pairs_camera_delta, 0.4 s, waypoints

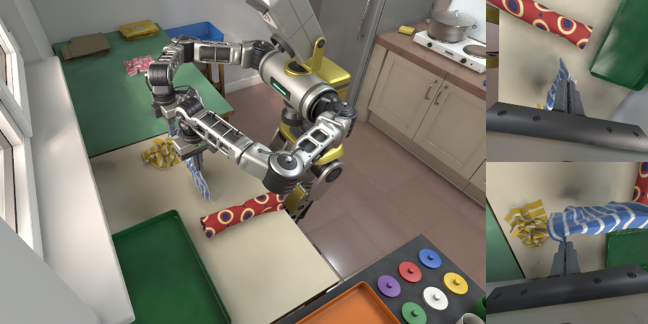R -242 -106 1050, -1 70 71, 57 59 -57, 1. L -139 13 960, 0 70 72, -81 42 -41, 3. Base. Camera 919, 0 -70 -72

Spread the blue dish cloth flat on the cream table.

R: position x=+13 y=-18 z=-7 rotation rx=+0.0 ry=+3.9 rz=+3.4 grip=-1 | L: position x=+8 y=-13 z=-11 rotation rx=-0.1 ry=+4.5 rz=+4.3 grip=+3 | base forward=+0 left=+0 turn_left=+0.0
